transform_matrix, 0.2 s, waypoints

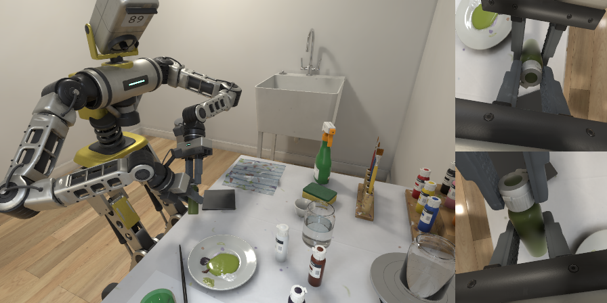R 420 -163 74, 31 56 -77, 93 -2 36, 29. L 402 -133 120, 28 -58 -76, -92 7 -40, 24. Camera 804 -710 556, -40 80 -44, 90 44 -2
right matrix: -0.188 0.932 0.309 0.420 0.831 -0.017 0.557 -0.163 0.524 0.361 -0.771 0.074; gripper: 0.029
left matrix: -0.286 -0.915 0.284 0.402 -0.808 0.071 -0.584 -0.133 0.514 -0.397 -0.760 0.120; gripper: 0.024

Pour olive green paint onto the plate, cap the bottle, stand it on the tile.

right matrix: -0.193 0.932 0.308 0.419 0.828 -0.014 0.561 -0.162 0.527 0.363 -0.768 0.076; gripper: 0.020
left matrix: -0.622 -0.730 0.284 0.402 -0.712 0.377 -0.592 -0.134 0.325 -0.570 -0.754 0.120; gripper: 0.000
